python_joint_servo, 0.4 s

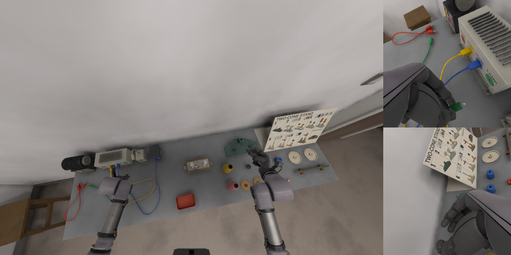R joints -30 15 133 0 -55 120, 392 -307 286, 73 53 -43, 27 -80 -53, 22, tips 15 28 124, 22 66 125, 5 65 125, -11 40 66, -27 38 59. L joints -27 19 108 0 -77 121, 272 409 90, 30 -31 -90, 25 -89 39, 5, tips 13 -34 124, 21 -54 126, 5 -54 125, -12 -42 56, -28 -39 51. Torso joints 627. Base. Head 0 65. Camera 221 0 938, 42 0 -91, 0 -100 0
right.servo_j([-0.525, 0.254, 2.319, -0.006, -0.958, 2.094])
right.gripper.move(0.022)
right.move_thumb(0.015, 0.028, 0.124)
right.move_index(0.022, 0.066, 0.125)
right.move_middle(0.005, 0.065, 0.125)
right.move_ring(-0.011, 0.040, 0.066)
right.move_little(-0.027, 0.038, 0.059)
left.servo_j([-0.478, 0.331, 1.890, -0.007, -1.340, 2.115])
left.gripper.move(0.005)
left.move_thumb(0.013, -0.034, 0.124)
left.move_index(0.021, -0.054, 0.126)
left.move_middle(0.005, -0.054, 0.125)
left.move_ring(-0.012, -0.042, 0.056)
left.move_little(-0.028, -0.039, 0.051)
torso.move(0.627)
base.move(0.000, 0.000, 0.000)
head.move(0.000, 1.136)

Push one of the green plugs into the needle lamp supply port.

right.servo_j([-0.524, 0.252, 2.319, -0.005, -0.958, 2.091])
right.move_ring(-0.012, 0.040, 0.065)
left.servo_j([-0.407, 0.173, 1.837, -0.004, -1.275, 2.085])
left.gripper.move(0.000)
left.move_thumb(0.020, -0.071, 0.105)
left.move_index(0.019, -0.032, 0.115)
left.move_middle(0.005, -0.036, 0.115)
left.move_little(-0.027, -0.039, 0.052)
head.move(-0.001, 1.135)
